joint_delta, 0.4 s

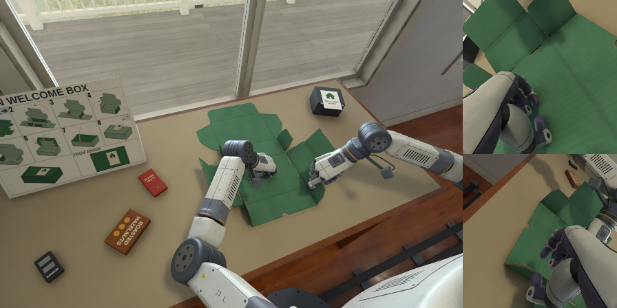R joints 45 50 -55 116 85 -69 -36, 425 -123 77, 1 0 -100, 2 100 0, 14, tips 18 26 107, 18 68 108, 6 44 74, -10 40 66, -21 39 59. L joints 46 19 -52 78 75 -72 -53, 546 17 -5, 1 -1 -100, 3 100 -1, 7, tips 17 -31 103, 18 -64 104, 6 -43 72, -10 -41 64, -21 -40 58. Torso joints 659. Base. Camera 179 353 775, 52 -28 -80, -37 -92 9

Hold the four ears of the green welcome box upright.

R473497488487482523480499t500500500i500500500m500500500r500500499l500500501 L494498495485497502489506t500504503i499498504m500500500r500500499l499500499 T499 B500500500
